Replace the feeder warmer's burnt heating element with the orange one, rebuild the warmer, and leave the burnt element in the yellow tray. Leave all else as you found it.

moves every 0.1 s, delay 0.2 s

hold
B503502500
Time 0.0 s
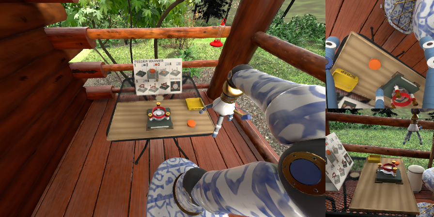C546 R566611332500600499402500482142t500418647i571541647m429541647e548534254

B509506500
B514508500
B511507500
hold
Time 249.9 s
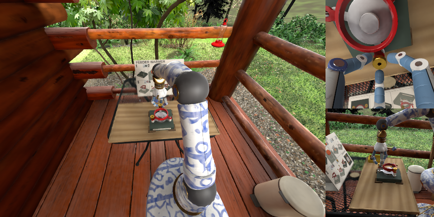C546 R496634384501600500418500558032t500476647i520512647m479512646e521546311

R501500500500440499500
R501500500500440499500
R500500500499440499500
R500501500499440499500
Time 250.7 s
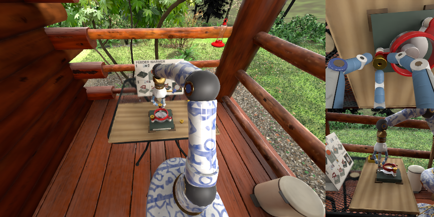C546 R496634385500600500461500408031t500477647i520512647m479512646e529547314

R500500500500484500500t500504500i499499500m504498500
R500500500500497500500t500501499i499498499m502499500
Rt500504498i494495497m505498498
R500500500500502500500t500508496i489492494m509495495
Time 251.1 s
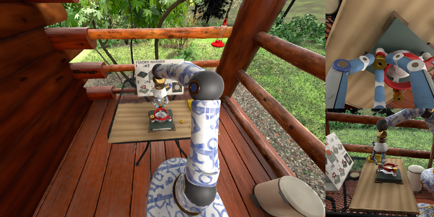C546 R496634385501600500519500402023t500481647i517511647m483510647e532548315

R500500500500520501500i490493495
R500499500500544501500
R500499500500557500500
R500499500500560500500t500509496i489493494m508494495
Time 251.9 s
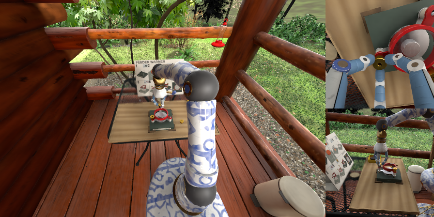C546 R496634384501600500429501430021t500482646i516509647m484510646e527546313

R500499500500560501500
R500499500500560501500
R500499500500560500500
R500499499500561500500
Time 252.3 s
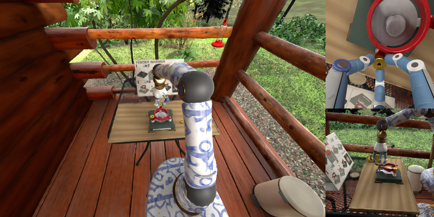C546 R496634385500600500401500512021t500482647i515509646m484509646e523546312

R500499499501561501500
R500499499501560501500
R500499500500560501500
R500499500500560501500
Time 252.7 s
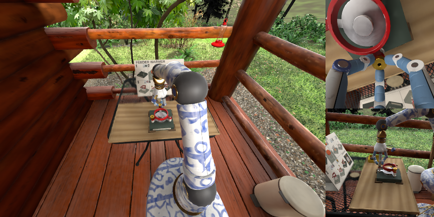C546 R496634384501600500448500585021t500482647i515510646m484509646e519546310

R500499499501561501500
R500499499501561500500
R500499500500560500500e486501496
R500499500500560501500
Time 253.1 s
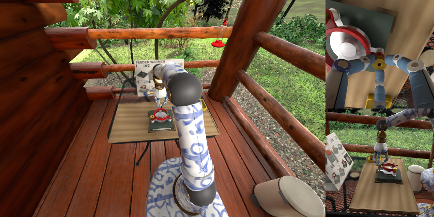C546 R496634385500600501544499590021t500482647i515510646m484510646e514546309

R500499499501560501500
R500499499501560500500t500508496i491492495m509492495
R499499499500561500500t500504498i496497498m504497498
R500499500500557501500t500499500i500501500m499500500
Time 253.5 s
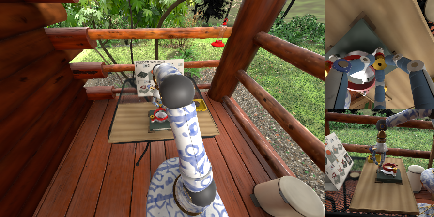C546 R496635385500600500594500533021t500482647i515510646m484510646e510547308

R500499500500520500500t500499500i500501500m499501500
R500498500500473499500t500498500i501501500m498501500
R500498500500446499500t500498500m498501500
R500499499500440500500t500496500i503501499m497502500
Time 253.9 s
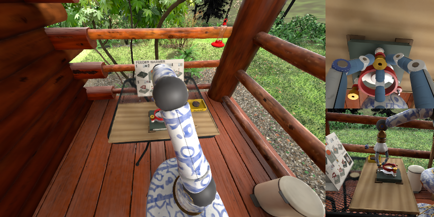C546 R496635385500600500594500467024t500481647i517511647m483511646e506548307

R500500500500440500500t500497500m498501500
R500499500500439499500m499500500
R500499500500439499500
R500500500499440499500i501500500m499500500
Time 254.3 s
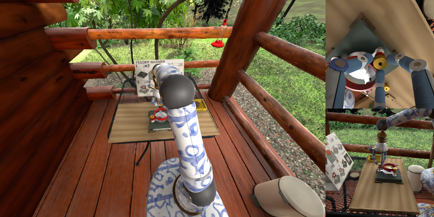C546 R496634384500600501588499548030t500477647i519512646m480512646e511546308

R501500500499440499500
R500500500499440499500
R500499500500440500500
R500500500500440500500
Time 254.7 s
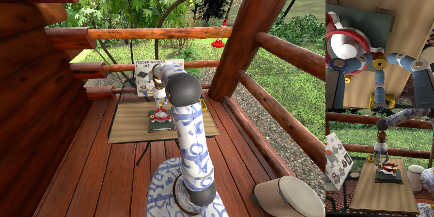C546 R496634384501600500517499599031t500476647i520513646m480512646e515546309

R501500500500440499500
R500500500499440499500
R500499500499439499500
R500499500500440499500
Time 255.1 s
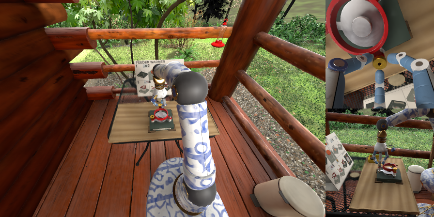C546 R496634384500600501434500575031t500476647i520513646m479512646e520546310

R500500500500440499500
R500500500500440499500
R500500500499440499500
R501500500499440499500
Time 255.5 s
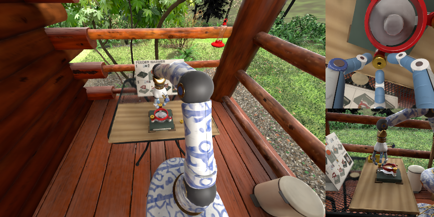C546 R496634384501600501400501495031t500476647i520513646m479512646e524546312

R500501500500439500500
R500501500500439500500t500502500i500499500m501499500
R500501500500440499500t500505500i497497500m504498500
R500501500500442499500t500505500
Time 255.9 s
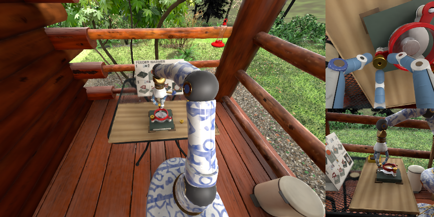C546 R496634384500600500442501418032t500476647i520513646m479512646e528547313

R500500500500460499500t500505500i496498500m504498500
R500499500500483500500t500500499i496498500m504498500
Rt500500499i496498500m504497500
Rt500504498i497498498m503498498
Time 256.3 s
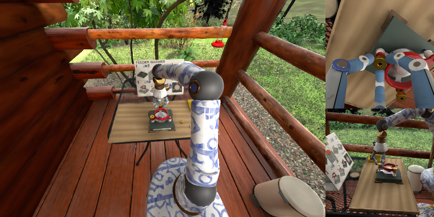C546 R496635385501600501519500402024t500481647i518510647m483510647e532548315

R500500500500502500500t500509497i492495496m507496496
R500500500500521500500t500512495i488493493m511494493
R500500500500544501500t500511496m511494494
R501499499500557501500
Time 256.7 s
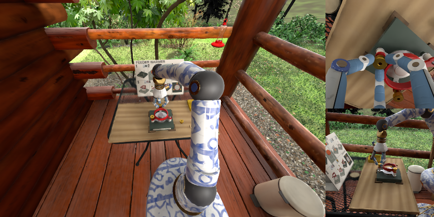C546 R496635385501600501515500401021t500482646i517510646m484509646e532548315

R501499499500560501500
R500499499500561500500
R500499499500561500500
R500499499500560501500
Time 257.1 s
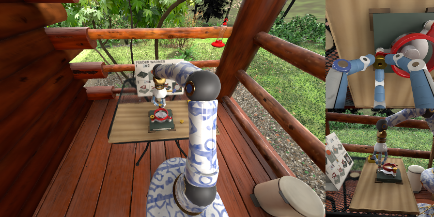C546 R496635385500600500437501422021t500482646i516509646m484509646e527547313

R500499499500560501500
R499499499500560501500
R499499499501560501500
R499499499501561501500
